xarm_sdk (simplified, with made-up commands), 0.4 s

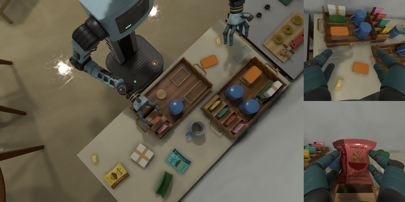R 519 -255 945, 100 0 0, 0 -100 1, 60, tips 19 -38 131, 19 38 131, -19 39 131, -19 -39 131. L 519 331 1004, 64 -31 -71, -21 -95 23, 94, tips 19 55 131, 19 -55 131, -19 -55 131, -19 55 131. Base. Camera 570 -309 2021, -11 10 -99, 70 72 -1
right.set_servo_cartesian([518.7, -255.4, 945.4, 95.5, -89.7, 84.7])
right.set_gripper_position(456)
right.move_thumb(18.9, -37.9, 131.3)
right.move_index(18.6, 38.2, 131.2)
right.move_middle(-18.6, 38.6, 131.2)
right.move_ring(-18.6, -38.6, 131.2)
left.set_servo_cartesian([518.7, 331.2, 1003.7, 161.8, -42.0, 0.0])
left.set_gripper_position(717)
left.move_thumb(18.9, 55.2, 131.2)
left.move_index(18.6, -55.2, 131.3)
left.move_middle(-18.6, -54.9, 131.4)
left.move_ring(-18.6, 54.7, 131.4)
base.move(0.0, 0.0, 0.0)

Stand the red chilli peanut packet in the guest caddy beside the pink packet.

right.set_servo_cartesian([519.2, -256.1, 916.6, 183.6, -87.1, -3.4])
right.set_gripper_position(441)
right.move_thumb(18.9, -36.6, 131.0)
right.move_index(18.6, 36.9, 131.2)
right.move_middle(-18.6, 37.3, 131.1)
right.move_ring(-18.6, -37.2, 131.1)
left.set_servo_cartesian([518.3, 331.3, 1003.7, 161.8, -42.0, 0.0])
left.set_gripper_position(719)
left.move_index(18.6, -55.3, 131.3)
left.move_middle(-18.6, -55.0, 131.3)
left.move_ring(-18.6, 55.1, 131.3)
base.move(0.0, -0.1, 0.0)
